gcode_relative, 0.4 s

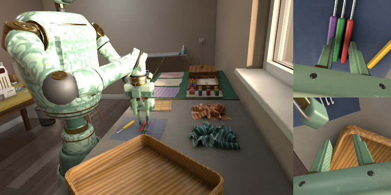R 433 -126 150, 0 0 -100, 100 -1 0, 39. L 394 14 33, -1 0 -100, -100 0 1, 26. Base. Camera 670 -792 454, -28 90 -33, 96 27 -8

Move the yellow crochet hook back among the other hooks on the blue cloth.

T1 G91 G1 X10.5 Y10.7 Z-32.7 A-0.2 B-0.3 C0.5 S33.0
T2 G91 G1 X4.0 Y5.8 Z24.8 A0.5 B-0.1 C0.5 S25.9
